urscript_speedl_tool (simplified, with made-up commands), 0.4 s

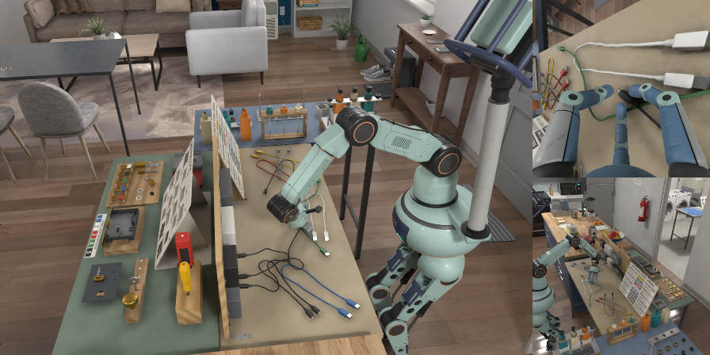R 117 1076 1277, 33 72 61, -35 69 -63, 26, tips 0 -21 146, 18 11 147, -18 11 147. Base. Camera 1965, -1 57 82, 100 2 0

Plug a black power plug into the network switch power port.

speedl(in_tool([0.011, 0.015, 0.018, 0.00, 0.02, 0.02]), a=5)
rq_move(208)
set_thumb([0.000, 0.000, 0.000])
set_index([0.000, 0.000, 0.000])
set_middle([0.000, 0.000, 0.000])
set_base([0.000, 0.000, 0.000])
